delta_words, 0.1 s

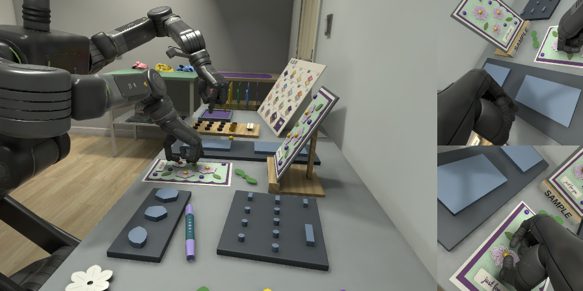R -87 317 770, -12 99 5, 98 11 15, 6, tips 18 32 106, 18 62 108, 7 43 74, -10 40 66, -21 40 59. L -16 212 963, 0 100 -1, -74 0 67, 0, tips 21 -44 80, 18 -46 124, 7 -44 75, -10 -40 66, -22 -39 60. Base. Camera 325, 1 32 95, 100 -3 0

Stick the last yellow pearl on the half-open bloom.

R right 2 down 1 tipaway 0t500500500i500500500m500500500l500500500 L right 0 tipaway 0t500499500i500498501m500500500r500500500l500500500 B500500500
